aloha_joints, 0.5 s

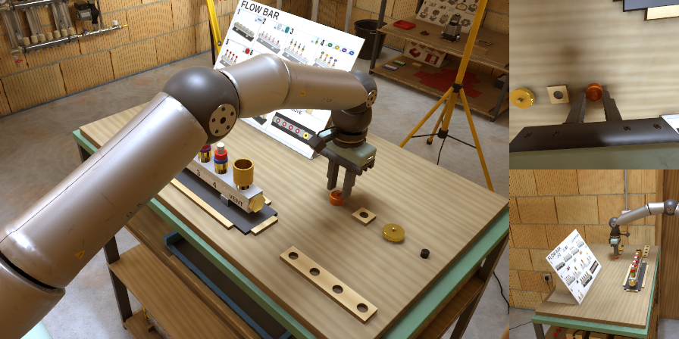R joints -1 58 0 54 0 69 1, 730 16 63, 0 0 -100, -1 100 0, 28. Torso joints 543. Base. Camera 83 -424 668, 54 59 -59, 74 -67 2
[-0.020, 1.010, 0.005, 0.936, -0.003, 1.200, 0.009, 0.25, 0.543, 0.000, 0.000, 0.000]

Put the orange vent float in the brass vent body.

[-0.022, 1.016, 0.005, 0.937, -0.003, 1.191, 0.010, 0.00, 0.543, 0.000, 0.000, 0.000]
